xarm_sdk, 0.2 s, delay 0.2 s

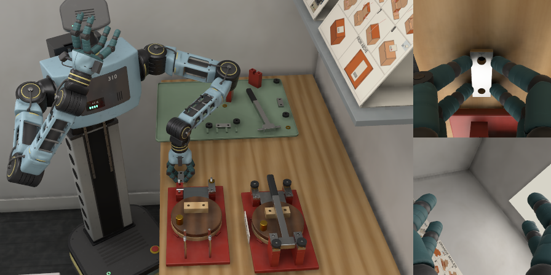R 350 -68 679, -25 60 75, 29 -70 66, 99, tips 19 -58 131, 19 58 131, -19 58 131, -19 -58 131. L 362 156 15, 0 0 -100, 53 85 0, 19, tips 19 17 131, 19 -18 131, -19 -18 131, -19 17 131. Base. Camera 1540 -517 1282, -65 43 -63, 56 83 0
right.set_servo_cartesian([349.9, -68.1, 679.4, 41.0, 0.3, -157.4])
right.set_gripper_position(757)
right.move_thumb(18.6, -57.8, 130.9)
right.move_index(18.6, 57.9, 131.3)
right.move_middle(-18.6, 57.9, 131.0)
right.move_ring(-18.6, -58.0, 131.1)
left.set_servo_cartesian([362.0, 156.2, 14.7, -179.8, 0.1, 148.0])
left.set_gripper_position(143)
left.move_thumb(18.5, 16.8, 130.6)
left.move_index(18.6, -18.2, 130.7)
left.move_middle(-18.6, -17.9, 130.9)
left.move_ring(-18.6, 17.1, 130.7)
base.move(0.0, 0.0, 0.0)

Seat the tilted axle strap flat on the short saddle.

right.set_servo_cartesian([350.1, -67.4, 679.4, 41.0, 0.3, -157.4])
right.move_thumb(18.6, -58.2, 130.9)
right.move_middle(-18.6, 57.3, 131.2)
left.set_servo_cartesian([380.1, 144.3, 81.2, -179.9, 0.1, 148.0])
left.set_gripper_position(31)
left.move_thumb(18.5, 8.3, 127.5)
left.move_index(18.6, -4.7, 125.7)
left.move_middle(-18.6, -3.3, 125.4)
left.move_ring(-18.6, 3.2, 125.2)
base.move(0.0, 0.1, 0.0)
